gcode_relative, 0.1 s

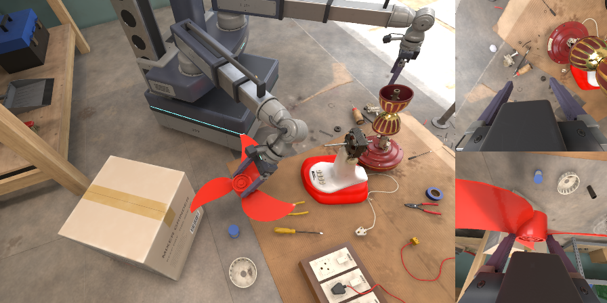R 425 -567 380, -46 -45 -77, 70 -71 0, 62. L 793 170 325, 0 0 -100, 0 -100 0, 80. Camera 609 -874 1060, -33 48 -81, 89 44 -10

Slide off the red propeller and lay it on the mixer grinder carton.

T1 G91 G1 X-14.8 Y-16.3 Z10.7 A-2.7 B2.4 C0.5 S52.5
